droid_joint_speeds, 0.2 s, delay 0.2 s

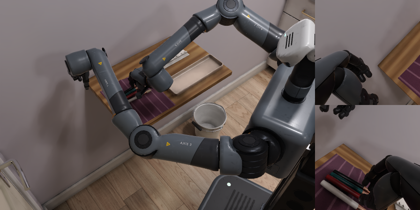R joints 109 31 -102 86 -118 78 -72, 613 15 903, 23 -10 -97, 89 -38 25, 16, tips 17 31 123, 25 64 124, 6 62 125, -13 42 58. L joints 74 37 -45 60 71 -69 -1, 770 145 971, -1 1 -100, -84 54 1, 37, tips 17 -20 124, 26 -74 124, 6 -73 124, -13 -40 67. Torso joints 557. Base. Camera 61 722 1887, 34 -53 -78, -85 -52 -1

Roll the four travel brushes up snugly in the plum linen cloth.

[-0.16, 0.43, 0.04, -0.07, 0.28, -0.32, -0.57, 0.62, 0.000, 0.000, 0.000, 0.000, 0.000, 0.000, 0.000, 0.000, 0.000, 0.001, 0.004, 0.014, -0.16, -0.05, -0.12, 0.33, -0.28, -0.01, 0.51, 0.62, 0.000, 0.000, 0.000, 0.000, 0.000, 0.000, 0.000, 0.000, 0.000, 0.000, 0.000, 0.000, 0.000, 0.000, 0.000, 0.00]
